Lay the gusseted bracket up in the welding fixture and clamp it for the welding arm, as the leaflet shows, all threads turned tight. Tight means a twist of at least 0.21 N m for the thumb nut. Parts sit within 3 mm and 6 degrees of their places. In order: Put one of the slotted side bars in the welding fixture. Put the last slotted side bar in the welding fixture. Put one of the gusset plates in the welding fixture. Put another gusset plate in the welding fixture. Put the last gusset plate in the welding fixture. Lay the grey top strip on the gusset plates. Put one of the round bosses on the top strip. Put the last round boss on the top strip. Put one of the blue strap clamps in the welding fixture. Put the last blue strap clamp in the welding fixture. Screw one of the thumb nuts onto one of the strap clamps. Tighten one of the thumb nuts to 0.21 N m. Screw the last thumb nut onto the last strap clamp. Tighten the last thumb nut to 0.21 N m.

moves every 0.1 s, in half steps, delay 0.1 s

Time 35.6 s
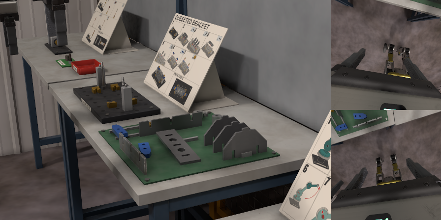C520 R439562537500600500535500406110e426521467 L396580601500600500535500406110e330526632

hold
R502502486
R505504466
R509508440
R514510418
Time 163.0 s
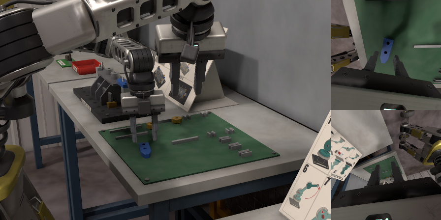C520 R506577479493592540401499484030e449542422 L481642585500600500599500515043e453587652

L500526500
L500530500
L500526500
L498518499
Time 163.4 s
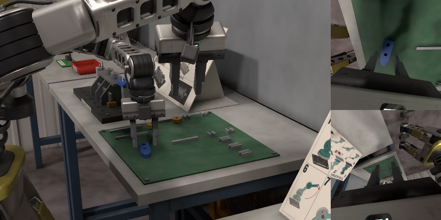C520 R506577479493592540401499484030e449542422 L481647585500600500599500515043e453590652

L500510500
L500506500
hold
L500500500
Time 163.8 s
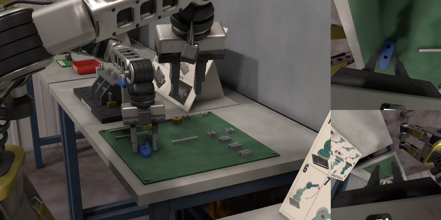C520 R506577479493592540401499484030e449542422 L481649585500600500599500515043e453590652

hold
L500500500500500500460
L500500500500500500460
L500500500500500500472
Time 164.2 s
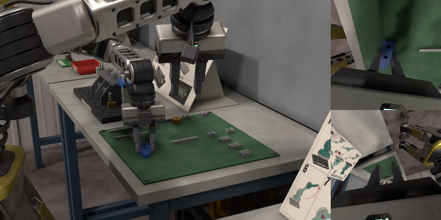C520 R506577479493592540401499484030e449542422 L481649585500600500599500515027e453590652

hold
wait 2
L500476500
L499450502
L499424510
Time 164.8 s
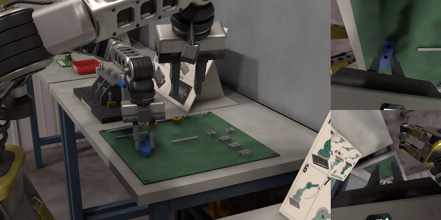C520 R506577479493592540401499484030e449542422 L481644585500600499599500515028e453588652

L493410523
L487410542500498500500
L483422560502496501500
L478440577502496501500
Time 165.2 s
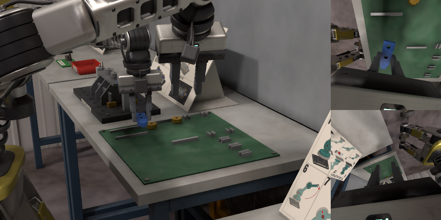C520 R506577479493592540401499484030e449542422 L479625594500600500599500516028e447579659

L474456588499496502500
L471470596499496502500
L471482598502496501500
L470490600502496501500
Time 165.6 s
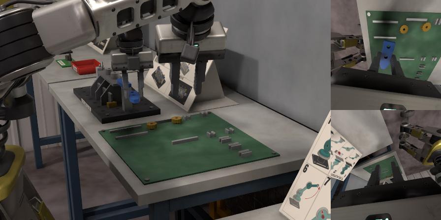C520 R506577479493591540401499484030e449542422 L473618612500600499598500519028e431572667

L470494600500494500500
L470494600500494500500
L470494600502496501500
L472494600502496501500e419476491
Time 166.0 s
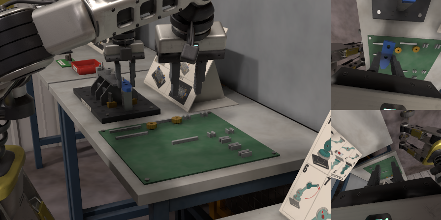C520 R506577479493591540401499484030e449542422 L466617637500600500597500523028e401563670

L472494600500494500500e431482486
L470494600500494500500e440484485
L470494600502496501500
L471494598502496501500
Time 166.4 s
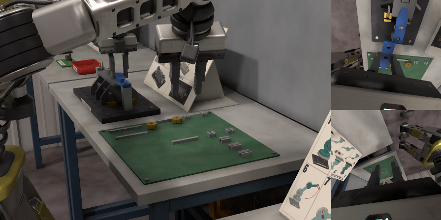C520 R506577479493592540401499484030e449542422 L460616657500600499596500526028e390560668

L471494598500496500500
L470494600500496500500
L472494600502494501500e487502496
L472496600502494501500
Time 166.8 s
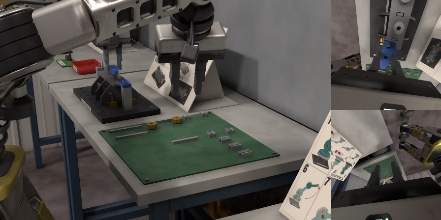C520 R506577479493592540401499484030e449542422 L453615679500600499596500530028e383557665

L472494600502496501500
L471494598502496501500
L471494598502496501500
L472494600500496500500
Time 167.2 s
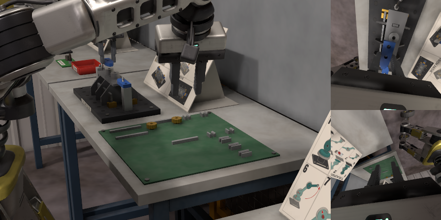C520 R506577479493592540401499484030e449542422 L446613704500600499594500533028e385558666

L472494600500494500500
L472496600502494501500
L474500595
L482514568502498501500
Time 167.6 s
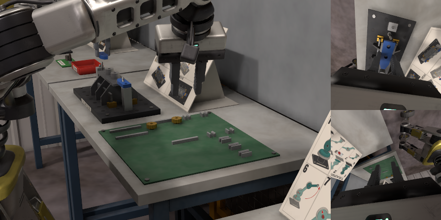C520 R506577479493592540401499484030e449542422 L439613726500600499593500537028e396561669

L492526539502498501500
L498522518
L501512504
L500506500
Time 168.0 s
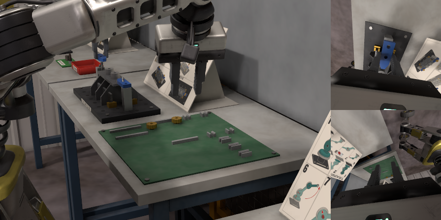C520 R506577479493592540401499484030e449542422 L438617732500600500593500537028e401563670

L501500498
hold
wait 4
L500500500
L500504500
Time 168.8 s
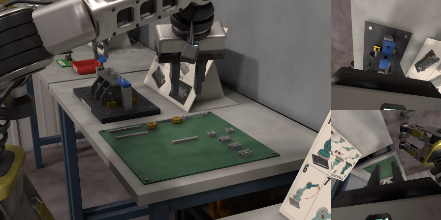C520 R506577479493592540401499484030e449541422 L438618732500600500593500538028e401562670

L500506500
L500506500
L500508500
L501510498
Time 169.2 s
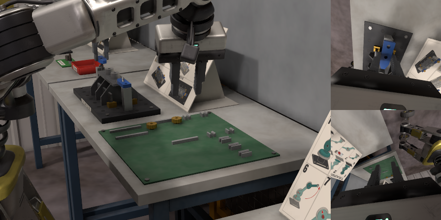C520 R506577479493592540401499484030e449541422 L438619732500600500593500538028e401563670

L501508498
L500508500
L499508502
L500508500
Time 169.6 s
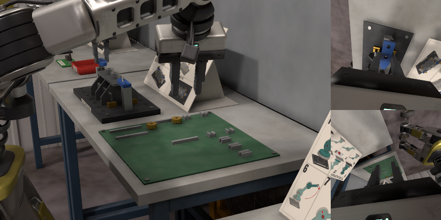C520 R506577479493592540401499484030e449541422 L438622732500600500593500538028e401563670

L501508498
L500508500
L500510500
L500510500
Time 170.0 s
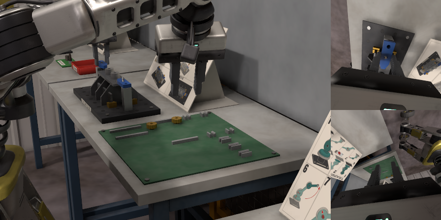C520 R506577479493592540401499484030e449541422 L438623732500600500593500538028e401563670

L500508500
L500508500
L500506500
hold
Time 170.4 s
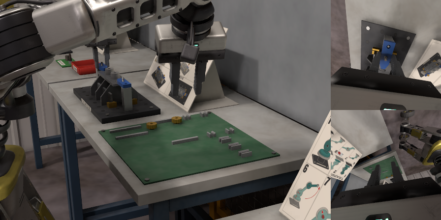C520 R506577479493592540401499484030e449541422 L438626732500600500593500538028e402563670

hold
L500500500500500500500
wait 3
L500500500500500500518
hold
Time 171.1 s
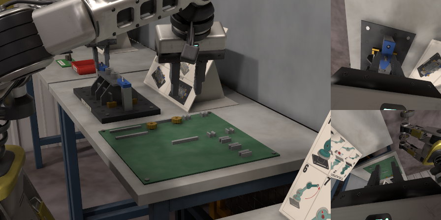C520 R506577479493592540401499484030e449542422 L438626732500600500593500538036e401563670

hold
hold
L501492498500498500500
L502472494500494500500
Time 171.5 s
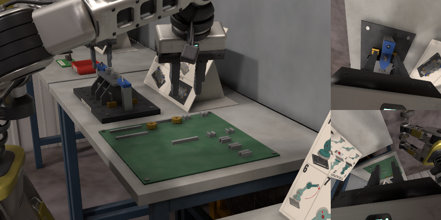C520 R506577479493592540401499484030e449541422 L438625731500600500592500538046e401563670

L508458482500484500500
L520464456500462500500
L528478438499444502500
L531490430497438501500
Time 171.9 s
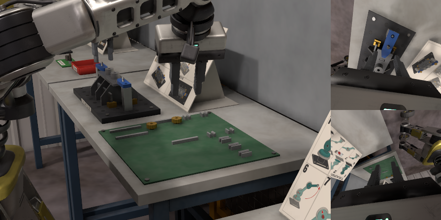C520 R506577479493592540401499484030e449541422 L442618723500600500579500561046e395559669

L533496429498436499500
L533498429500436500500
L531498430500436500500
L531498430498436499500e487498496
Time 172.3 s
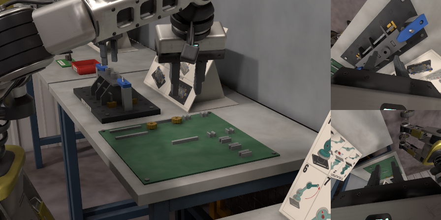C520 R506577479493592540401499484030e449541422 L449617709500600500547500588046e391557667

L533498431498436499500e492502498
L533498431500436500500e498500499
L533498431500436500500e502500501
L533498431498436499500
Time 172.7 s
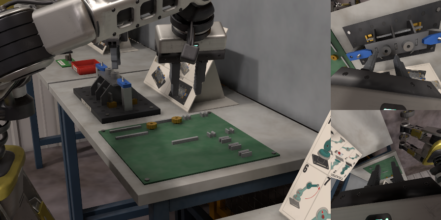C520 R506577479493592540401499484030e449542422 L456617693500600500500500600046e389556667

L533498431498436499500
L533498429500436500500
L533498429500436500500
L533498431500436500500
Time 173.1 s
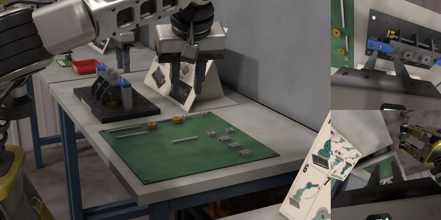C520 R506577479493592540401499484030e449542422 L464616676500600500448500585046e392557668

L531498430498436499500
L531496430498436499500
L533498431499436502500
L533502431499436502500
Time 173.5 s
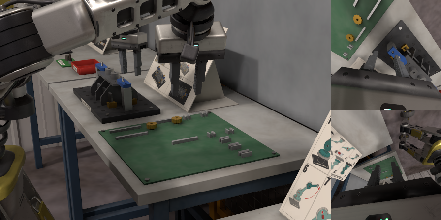C520 R506577479493592540401499484030e449542422 L471616660500600500414500551046e400561670

L533504431500436500500
L533508431501436498500
L533518431498436499500
L533532431498436499500
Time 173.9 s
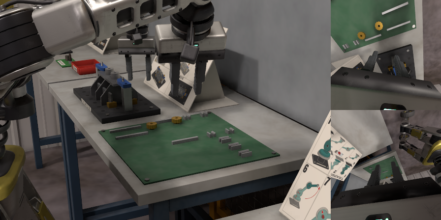C520 R506577479493592540401499484030e449542422 L477617646500600500401500510046e408565670

L530548432500440500500
L527572441500448500500e551530493
L520582456500460500500
L512572476500478500500
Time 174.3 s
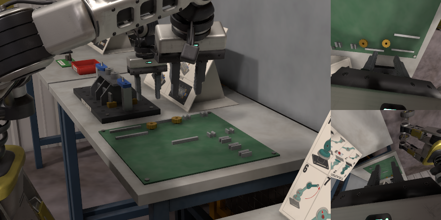C520 R506577479493592540401499484030e449541422 L484630633500600500405500469046e421573669

L503556490498492499500
L501532498
L500514500
hold
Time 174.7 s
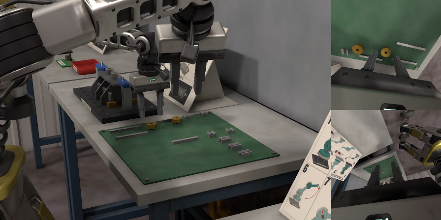C520 R506577479493592540401499484030e449541422 L485641631500600500407500462046e424577668

L500502500
hold
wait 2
L500514500
L499528502
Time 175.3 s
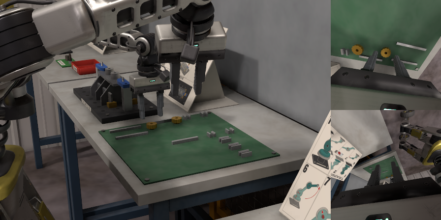C520 R506577479493592540401499484030e449541422 L485641631500600500407500462046e424577668

L499532502
L500530500
L500522500
L500512500
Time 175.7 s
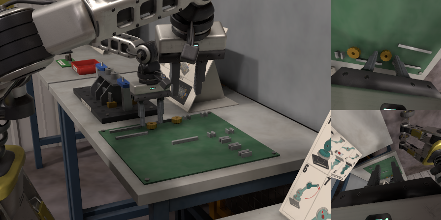C520 R506577479493592540401499484030e449541422 L485647631500600500407500463046e424579668

hold
hold
hold
L500500500500498500460
L500500500500498500460
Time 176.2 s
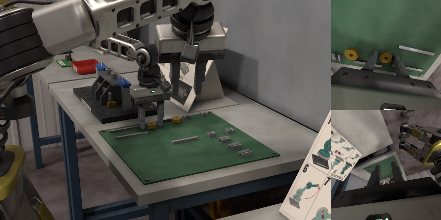C520 R506577479493592540401499484030e449541422 L485649631500600500407500462046e424579668

L500500500500500500460
hold
hold
hold
L500474500
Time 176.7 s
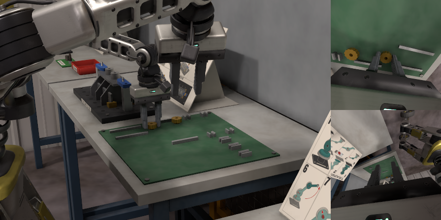C520 R506577479493592540401499484030e449541422 L485649631500600500408500462031e424579668

L499446502
L497420510500496500500
L491406520500490500500
L481404538500480500500
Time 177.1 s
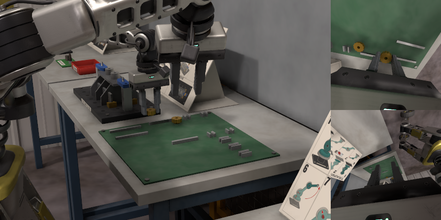C520 R506577479493592540401499484030e449541422 L484633633500600500409500458031e421574669

L473414557500472500500
L466432573499462502500
L461452584499456502500
L457470593502452501500
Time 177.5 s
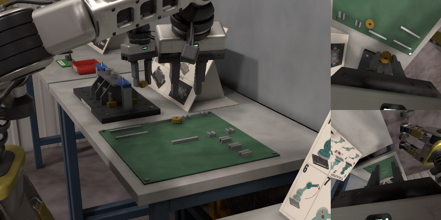C520 R506577479493592540401499484030e449541422 L477617648500600499424499435031e408565670

L454482597502450501500
L454490599500450500500
L456494599500450500500e449480490
L456496599500448500500
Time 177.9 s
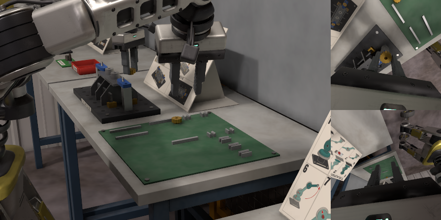C520 R506577479493591540401499484030e449541422 L466614670500600499454499411031e394558668

L454496599502448501500
L453496600501450503500
L456496599500450500500
L454496599502450501500
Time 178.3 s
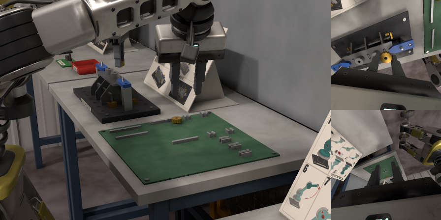C520 R506577479493592540401499484030e449541421 L456613692500600499492499400031e389555667

L453496600502450501500
L456496599502450501500e510508503
L456496597502450501500e522516509
L456496599502448501500
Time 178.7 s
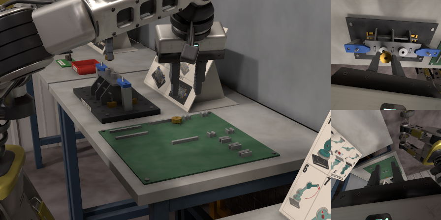C520 R506577479493592540401499484030e449541421 L446613715500600499531499405031e391556668

L459500596502452501500
L469514572500464500500
L482526544500476500500
L491524522
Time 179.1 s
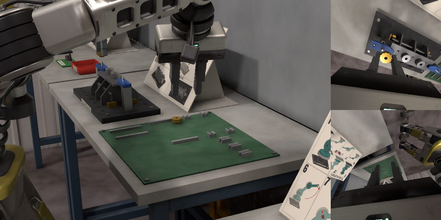C520 R506577479493592540401499484030e449541421 L439614730500600499556499417031e399560669

L498516506502498501500
L503508499
hold
hold
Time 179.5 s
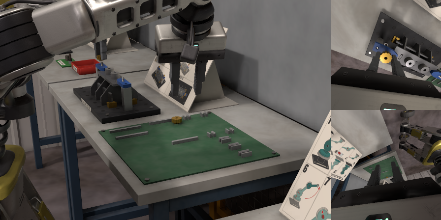C520 R506577479493592540401499484030e449541422 L438618732500600500558500419031e401561670

L500500500
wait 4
L500502500
L502506501
L500510500
L500510500
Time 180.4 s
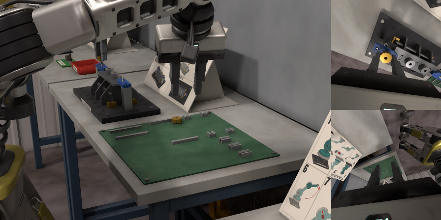C520 R506577479493592540401499484030e449541422 L438619732500600500558500419031e401562670

L500510500
L500510500
L500510500
L501508498
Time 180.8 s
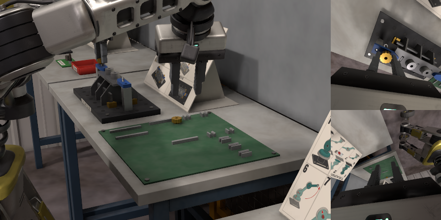C520 R506577479493592540401499484030e449541422 L438621732500600500558500419031e401562670

L500504500
hold
hold
L500504500500544500500
L500504500500590500500
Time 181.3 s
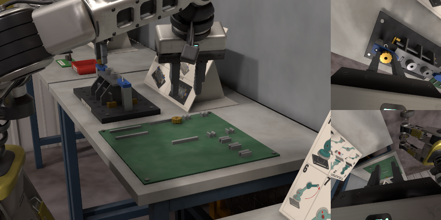C520 R506577479493592540401499484030e449541422 L438621732500600500547500412031e401562670

L500504500500606500500
L500504500500608500500
L500504500500608500500
L500504500500608500500
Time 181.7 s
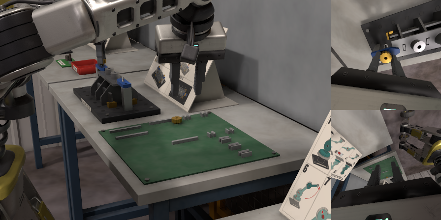C520 R506577479493592540401499484030e449541422 L438621732500600500468500405031e401561670

L500504500500608500500
L500504500500608500500
L500504500500608500500
L500502500500608500500e496506501
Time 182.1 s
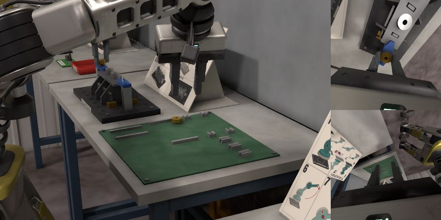C520 R506577479493592540401499484030e449541422 L438621732500600500414500449031e401561670

L500502500500608500500
L500502500501608498500
L500502500501608498500
L500502500500606500500
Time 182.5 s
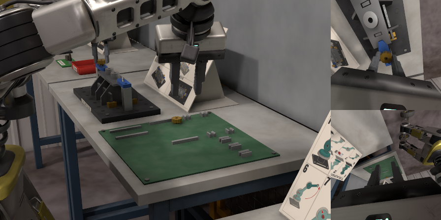C520 R506577479493592540401499484030e449541422 L438621732500600500408500538031e401562670

L500502500500606500500
L500502500500606500500
L500502500500606500500
L500502500500606500500
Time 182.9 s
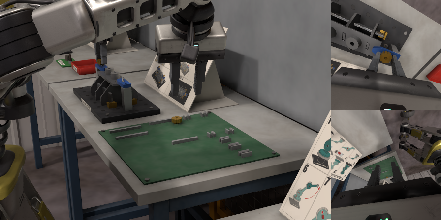C520 R506577479493592540401499484030e449541422 L438621732500600500464500593031e401562670

L500502500500606500500
L500502500500606500500
L500502500500606500500
L500502500500608500500
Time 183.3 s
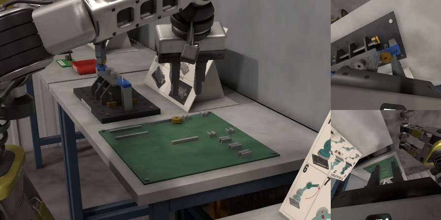C520 R506577479493592540401499484030e449541422 L438621732500600500543500590031e401561670

L500502500500608500500
L500502500500606500500e499506502
L500502500500606500500
L500502500500606500500
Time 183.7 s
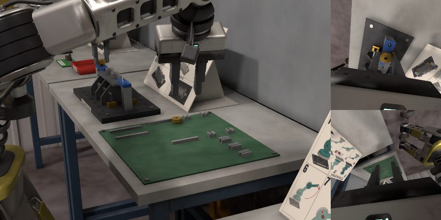C520 R506577479493592540401499484030e449542422 L438622732500600500595500530031e401562670

L500502500500606500500
L500502500500598500500
L500502500500562500500
hold
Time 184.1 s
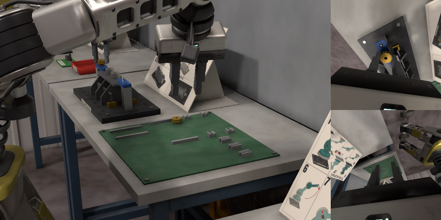C520 R506577479493592540401499484030e449542422 L438622732500600500593500464031e401562670

hold
L500502500500500500500
L500502500500492500511
L500502500500454500500
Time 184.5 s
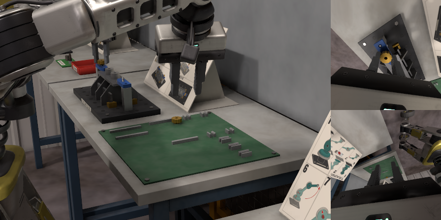C520 R506577479493592540401499484030e449542422 L438622732500600500594500465036e401562670

L500502500500412500500
L500500500500394500500
L500498500500392500500
L499498502500392500500
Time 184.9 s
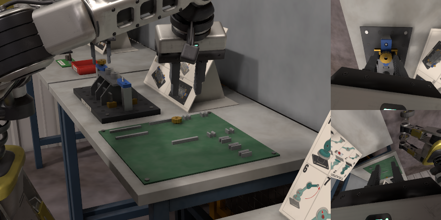C520 R506577479493592540401499484030e449542422 L438622732500600500596500528042e401562670

L499500502500392500500
L500500500500392500500e496504501
L501500498500390500500
L503500499500392500500
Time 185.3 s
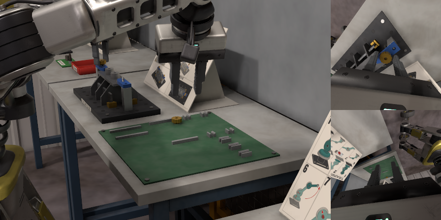C520 R506577479493592540401499484030e449541422 L438622732500600500544500590042e401562670

L500502500500392500500
L500500500500392500500
L500498500500392500500
L500500500500392500500
